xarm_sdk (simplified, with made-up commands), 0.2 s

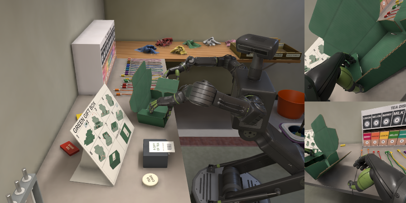R 485 -281 100, 7 74 -67, 97 10 22, 50, tips 15 15 124, 21 79 125, 4 79 125, -12 80 121, -28 82 109. L 488 97 72, 28 3 -96, -95 11 -28, 81, tips 13 3 124, 21 -91 125, 5 -96 124, -12 -88 121, -27 -89 109. Base. Camera 295 1264 804, 17 -86 -49, -98 -21 2
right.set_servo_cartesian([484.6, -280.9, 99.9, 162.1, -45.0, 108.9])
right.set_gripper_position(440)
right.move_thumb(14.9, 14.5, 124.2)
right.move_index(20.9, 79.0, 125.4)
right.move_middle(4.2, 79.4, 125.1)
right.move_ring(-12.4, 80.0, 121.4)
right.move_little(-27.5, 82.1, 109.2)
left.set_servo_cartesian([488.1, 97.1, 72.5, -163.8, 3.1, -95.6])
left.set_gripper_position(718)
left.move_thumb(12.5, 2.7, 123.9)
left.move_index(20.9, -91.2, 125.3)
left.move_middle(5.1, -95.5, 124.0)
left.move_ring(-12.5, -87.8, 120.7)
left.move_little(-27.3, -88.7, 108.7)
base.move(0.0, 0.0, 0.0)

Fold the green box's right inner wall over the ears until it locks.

right.set_servo_cartesian([478.0, -286.8, 88.4, 165.8, -45.9, 103.1])
right.set_gripper_position(443)
right.move_thumb(14.9, 14.1, 124.2)
right.move_index(20.8, 79.3, 125.9)
right.move_middle(3.9, 79.4, 125.0)
right.move_ring(-12.4, 79.8, 121.4)
right.move_little(-27.5, 82.6, 109.2)
left.set_servo_cartesian([487.3, 94.3, 61.5, -165.8, 3.5, -95.5])
left.set_gripper_position(579)
left.move_thumb(14.6, -4.3, 124.9)
left.move_index(20.9, -89.4, 125.2)
left.move_middle(4.2, -91.9, 125.1)
left.move_ring(-12.5, -87.4, 122.0)
left.move_little(-27.4, -89.3, 108.7)
